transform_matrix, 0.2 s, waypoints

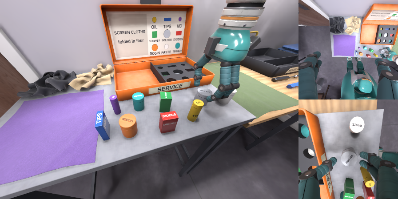R 378 -243 54, 0 0 -100, -100 -2 0, 55, tips 0 -37 146, 12 36 147, -12 36 147. L 483 147 470, 0 0 -100, 0 -100 0, 126, tips 0 75 145, 12 -74 147, -12 -74 147. Base. Head -15 42. Camera 189 -22 227, 72 -19 -67, -26 -97 0
right matrix: 0.018 -1.000 0.004 0.378 -1.000 -0.018 0.001 -0.243 -0.001 -0.004 -1.000 0.054; gripper: 0.055; thumb: 0.000 -0.037 0.146; index: 0.012 0.036 0.147; middle: -0.012 0.036 0.147
left matrix: 1.000 -0.001 -0.001 0.483 -0.001 -1.000 -0.004 0.147 -0.001 0.004 -1.000 0.470; gripper: 0.126; thumb: 0.000 0.075 0.145; index: 0.012 -0.074 0.147; middle: -0.012 -0.074 0.147
base: 0.000 0.000 0.000
head: -0.262 0.734

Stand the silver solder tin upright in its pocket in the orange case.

right matrix: 0.018 -1.000 0.005 0.377 -1.000 -0.018 0.002 -0.243 -0.002 -0.005 -1.000 0.045; gripper: 0.058; thumb: 0.000 -0.039 0.146; index: 0.012 0.037 0.147; middle: -0.012 0.037 0.147
left matrix: 1.000 -0.001 -0.002 0.483 -0.001 -1.000 -0.004 0.147 -0.002 0.004 -1.000 0.469
